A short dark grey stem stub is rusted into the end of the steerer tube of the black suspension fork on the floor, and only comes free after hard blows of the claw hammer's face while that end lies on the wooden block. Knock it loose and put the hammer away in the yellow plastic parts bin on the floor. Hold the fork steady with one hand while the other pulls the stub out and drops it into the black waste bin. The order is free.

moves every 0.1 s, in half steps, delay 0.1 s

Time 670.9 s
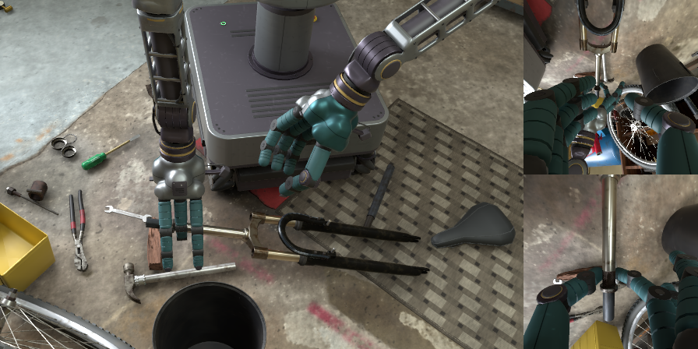C550 R471807462501597477513477404015t500472732i537625732m500516734r463624732e467610483 L531751464452586481520490403056t500544732i537459735m500460734r463459734e655622534

R520420482504496500500
R522420483506496500500
R524422484504494500500
R526422485504494500500
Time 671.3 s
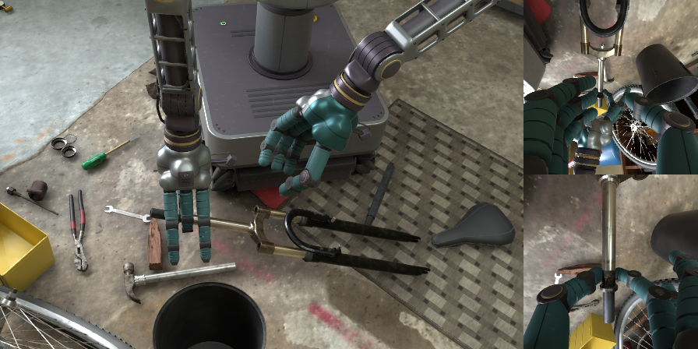C550 R475793459501598479515479403015t500472732i537625732m500516734r463624732e471596477 L531751464452586481520490403056t500544732i537459735m500460734r463459734e655622534

R526424489505496498500
R529422486505496498500
R529424488504496500500
R531424487504494500500
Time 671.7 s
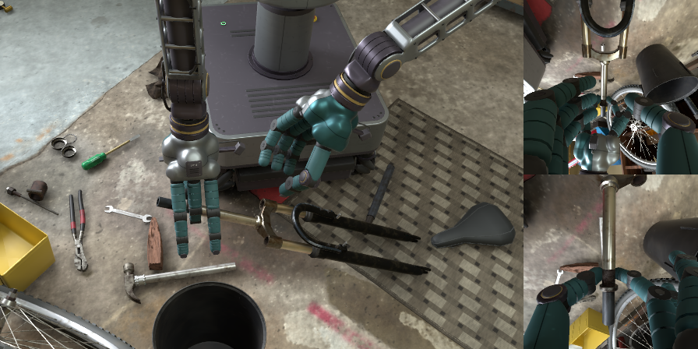C550 R480779456502598481518481403015t500472732i537625732m500515734r463624732e475582473 L531751464452586481520490403056t500544732i537459735m500460734r463459734e655622534

R532426489506496500500
R530432491504496500500
R528440490
R519452495504498500500
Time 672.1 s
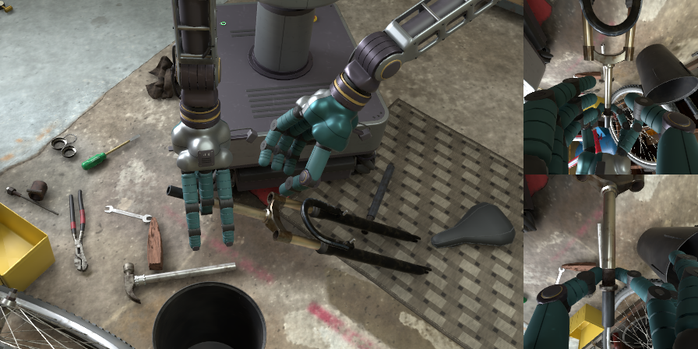C550 R486766454502599483521483404015t500472732i537625732m500515734r463624732e482569471 L531751464452586481520490403056t500544732i537459735m500460734r463459734e655622534

R515462495
R508474497503498499500
hold
hold
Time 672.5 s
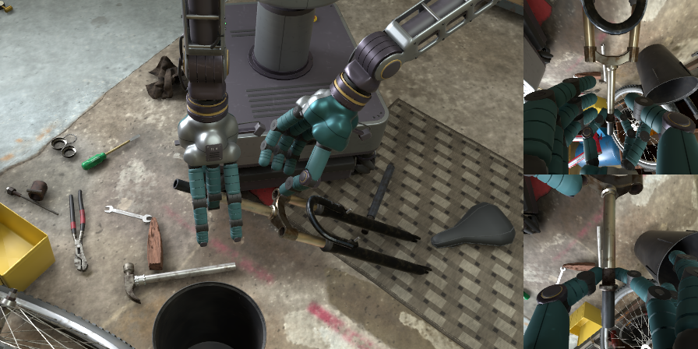C550 R490760453502599485522485404015t500472732i537625732m500515734r463624732e485563470 L531751464452586481520490403056t500544732i537459735m500460734r463459734e655622534

hold
hold
R501490503
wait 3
R499490502 L486514497t500499500i500501500
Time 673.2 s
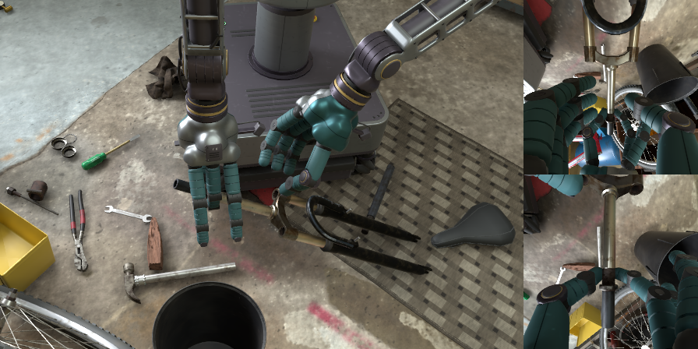C550 R490761453503599485522485404015t500472732i537625732m500515734r463624732e484563470 L531751464452586481520490403056t500544732i537459735m500460734r463459734e655622534

L469534492t500496499i500502499m500502500r500501500e456510471
L451556487t500499500i500501500m500501500r500500501e430508450
L446564480t500497500i500502500m500502500r500502500e412498436
L443570481t500501500i500499500m500499500r500501500e401494431
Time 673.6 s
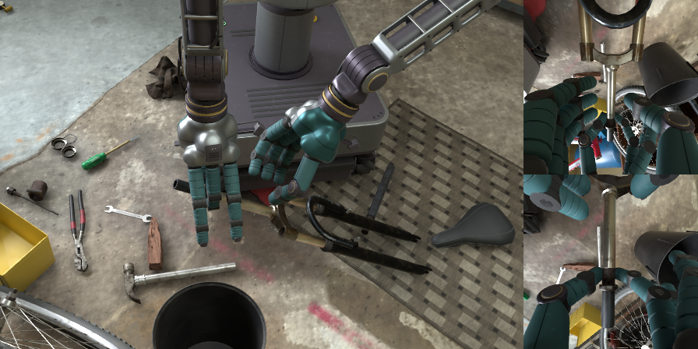C550 R489761453503599485522485404015t500472732i537625732m500515734r463624732e484563470 L524760462452586482520490402053t500542731i537461734m500461734r463459735e647623528

L447566481m500499500e403504447
L459558483t500501500i500499500e413514464
L469550487e420508469
L479538489e436506478
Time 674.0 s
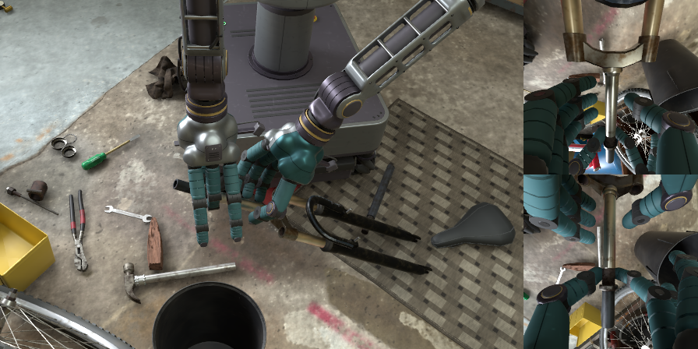C550 R489761453503599485522485404015t500472732i537625732m500515734r463624732e484563470 L514774458452586482520491402054t500542731i537460734m500460734r463460734e628623517

L484528491e453510489
R502488501 L492512494e475512498
L498502499e487506499
hold
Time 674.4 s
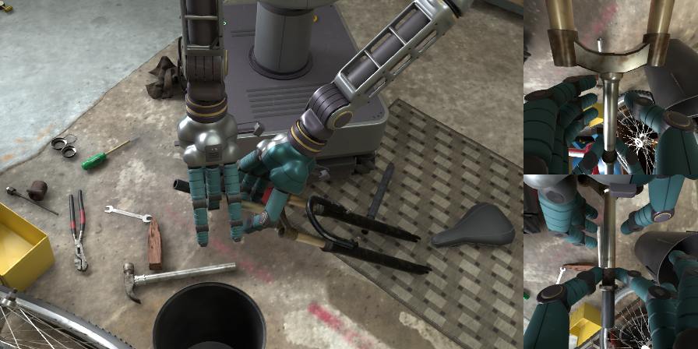C550 R490761453503599485522485404015t500472732i537625732m500515734r463624732e484563470 L511780457452586482520490402054t500542731i537460734m500460734r463460734e619624514

L502496501t500498500i500502500m500502500r500503500
Lt500496500i500505500m500504500r500505500
hold
R501488503 Lt500496500i500505500m500504500r500505500
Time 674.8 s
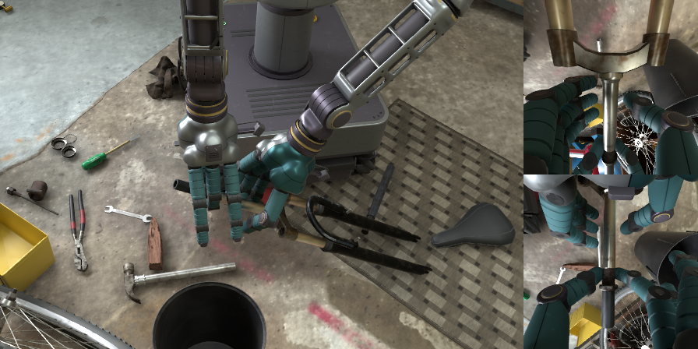C550 R490761453503599485522485404015t500472732i537625732m500515734r463624732e484563470 L511780457452586481520490403050t500540731i537463734m500462734r463463734e619624514

Lt500496500i500504500m500504500r500505500
Li500504500m500504500r500505500
Lt500496500i500504500m500504500r500505500
Li500504500m500504500r500505500
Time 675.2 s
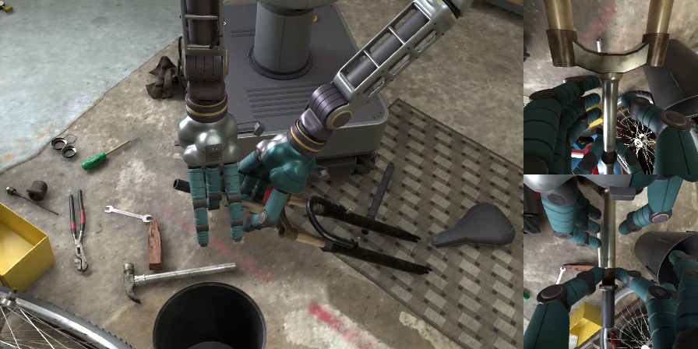C550 R490761453503599485522485404015t500472732i537625732m500515734r463624732e484563470 L511780457452586481520490403041t500536731i537468734m500467734r463469734e619625514

Lt500497500i500504500m500504500r500505500
Lt500497500i500504500m500504500r500505500
Lt500497500i500504500m500504500r500505500
Lt500497500i500504500m500504500r500505500
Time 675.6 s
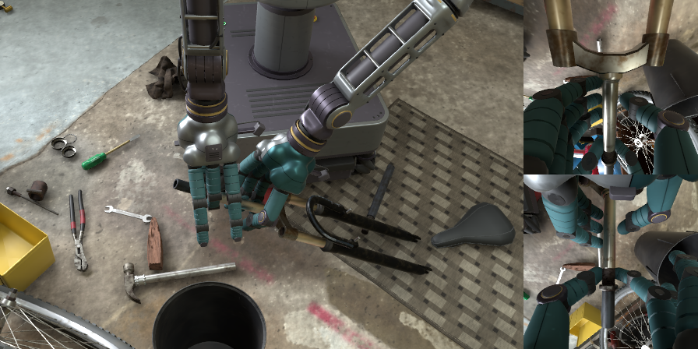C550 R490761453503599485522485404015t500472732i537625732m500515734r463624732e484563470 L511780457452586481520490403033t500533731i537472734m500471734r463475734e619625514

Lt500497500i500504500m500504500r500505500
Lt500497500i500504500m500504500r500505500
Lt500497501i500504500m500504500r500505500
Lt500497501i500504500m500504500r500505500
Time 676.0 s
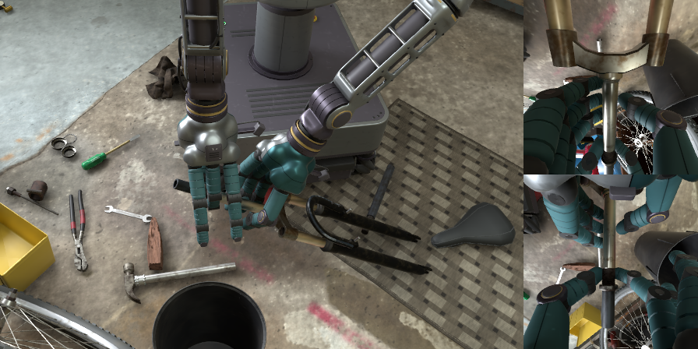C550 R490761453503599485522485404015t500472732i537625732m500515734r463624732e484563470 L511780457452586481520490403025t500529731i537477734m500476734r463481734e619625514

Lt500496500i500504500m500504500r500505500
Lt500495500i500504500m500504500r500505500
Lt500495500i500504500m500504500r500505500
Lt500495500i500504500m500504500r500505500
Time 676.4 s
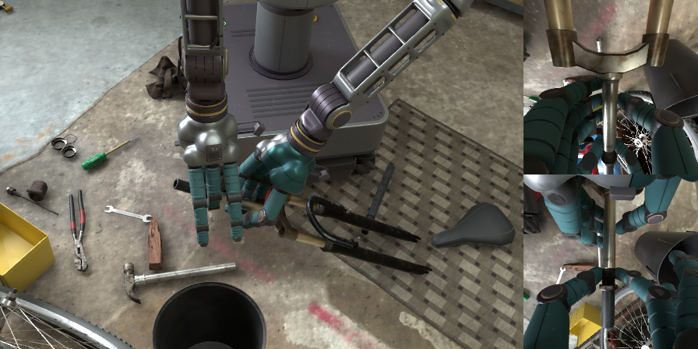C550 R490761453503599485522485404015t500472732i537625732m500515734r463624732e484563470 L511780457452586481520490403016t500525732i537482734m500481734r463486735e619625514

Lt500495500i500504500m500504500r500504500
Lt500495500i500504500m500504500
Lt500495500i500504500m500504500
Lt500495500i500505500m500504500
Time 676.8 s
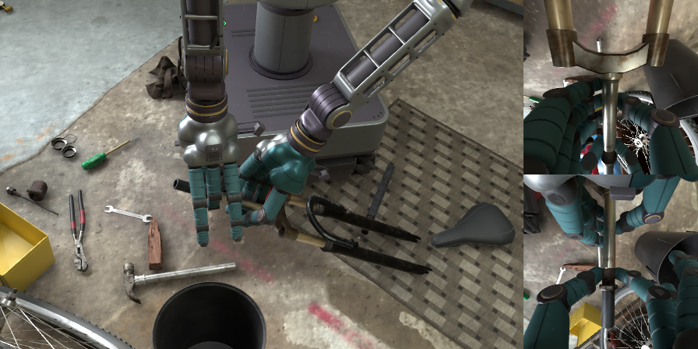C550 R490761453503599485522485404015t500472732i537625732m500515734r463624732e484563470 L511780457452586481520490403006t500519732i537486734m500485734r463491735e619625514

Lt500495500m500504500
Lt500495500i500503500m500504500
Lt500495500
Lt500496498i500502499m500502499r500503499
Lt500494498i500504499m500504499
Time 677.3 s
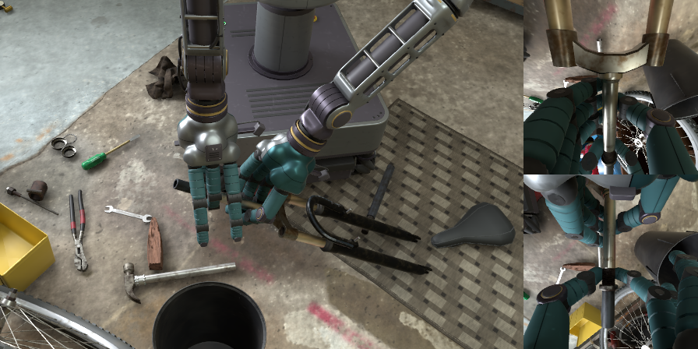C550 R490761453503599485522485404015t500472732i537625732m500515734r463624732e484563470 L511780457452586481520490403000t500513732i537491734m500488735r463492734e619625514

Lt500498499i500502500m500503499r500501500
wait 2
Lt500498499
hold
L500494504
hold
Lr500502500
L498496504
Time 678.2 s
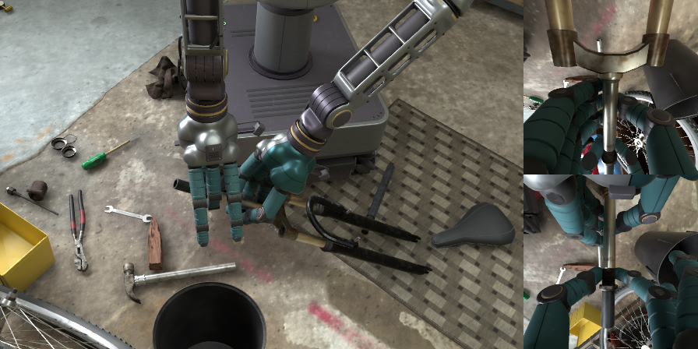C550 R490761453503599485522485404015t500472732i537625732m500515734r463624732e484563470 L511780457452586481520490403000t500513732i537493734m500488735r463493734e619625514

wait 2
L501492503
L503490503
L505488504
L504488506
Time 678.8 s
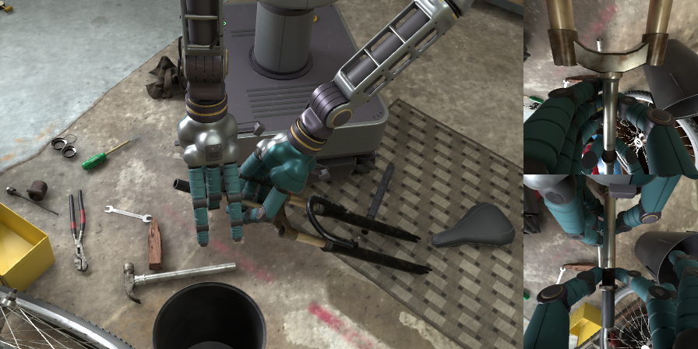C550 R490761453503599485522485404015t500472732i537625732m500515734r463624732e484563470 L512779457452586481520490403000t500514732i537493734m500489735r463494734e619624514

L504488506t500491496i500504498m500506498r500504498
L505488504t500484493i500507497m500510497r500508497
Lt500480490i500509496m500511495r500509495
Lt500481491r500509496
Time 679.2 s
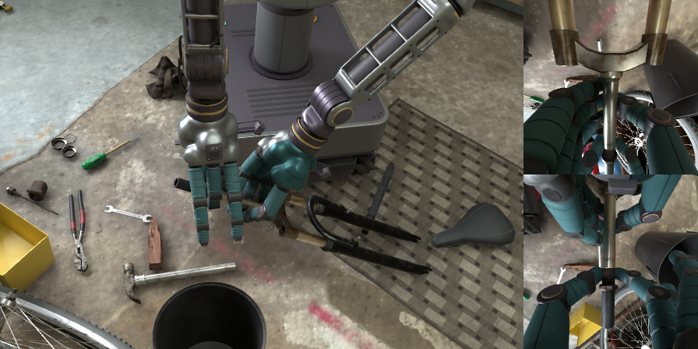C550 R490760453503599485522485404014t500472732i537625732m500515734r463624732e484563470 L512778457453586481520490403000t500514732i537494733m500490735r463495734e621624514

Lt500481491i500507497
hold
hold
R501488503
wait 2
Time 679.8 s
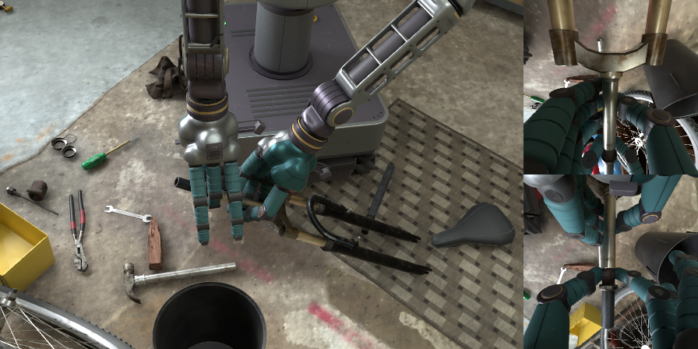C550 R490760453503599485522485404014t500472732i537625732m500515734r463624732e484563470 L512778457452586481520490402000t500513731i537495733m500490734r463496733e621624514

Lm500511496
R501488503
hold
hold
Lt500483492m500510496
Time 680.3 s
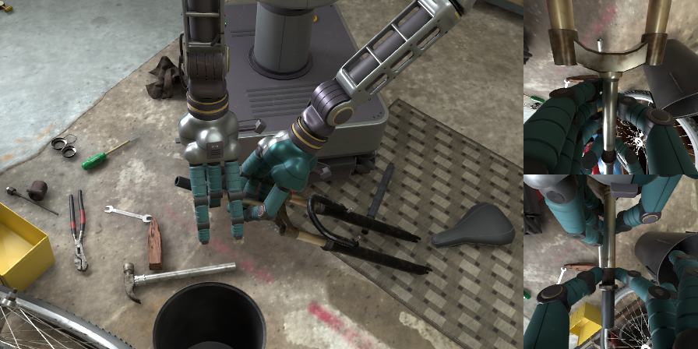C550 R490760453503599485522485404014t500472732i537625732m500515734r463624732e485562470 L512778457452586481520490402000t500512731i537496733m500489735r463497733e621624514

R500490500 Lt500484492
R500498500t500516494i500499500m500479491
Rt500506498i500499500m500492497 Lt500483492
Rt500499500i500501500m500501500 L501492503
Rt500499500i500501500m500501500 Lm500511496
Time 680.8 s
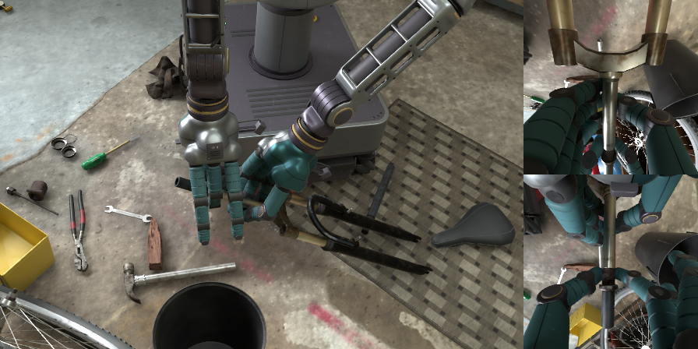C550 R490760453503599485522485404016t500472732i537624733m500516735r463624732e485563470 L512779457453586481520490402000t500512731i537496733m500489735r463496733e621624514

Rt500499500m500502500
Rt500499499m500502499
Rt500496499i500505498m500506499r500505498
Rt500490499i500521488m500515500r500521489
Rt500482499i500528483m500519500r500527485
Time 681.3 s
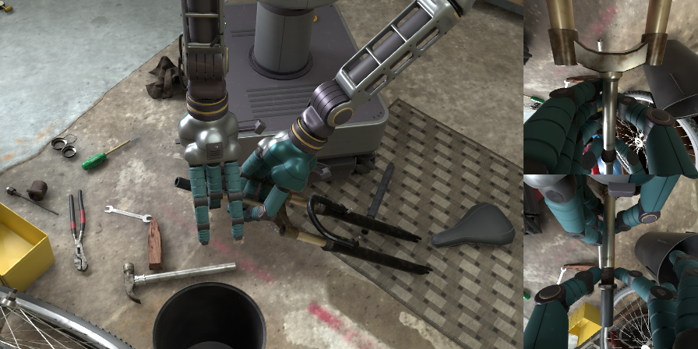C550 R490760453503599485522485404023t500468732i537626732m500519734r463624732e484562470 L512779458453586481520490402000t500512731i537496733m500489735r463496734e621624515

Rt500486500i500526483m500516501r500526484
Rt500494500i500519486r500520486
Rt500502500i500512490r500514489
Rt500505500
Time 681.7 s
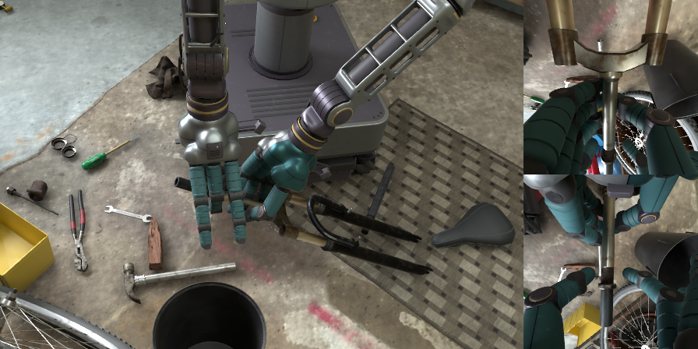C550 R490760453503599485522485404056t500453732i537656714m500537735r463655714e484562470 L512779458453586481520490402000t500512731i537496733m500489735r463496734e620624515

Ri500504496r500504497
Rr500503497
Li500505498
hold
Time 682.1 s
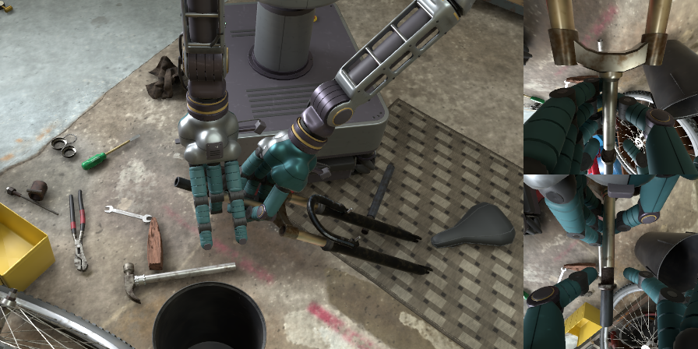C550 R490760453503599485522485404052t500458731i537663707m500538735r463663708e484562470 L512779458453586481520490402000t500512731i537496733m500489735r463496734e620624515

hold
R486486498498500504500m500498499 Lr500508496
R471476497498500506500t500503499i500496504m500494498r500495504
R462464497497500507500t500500501i500501500m500498499r500499500
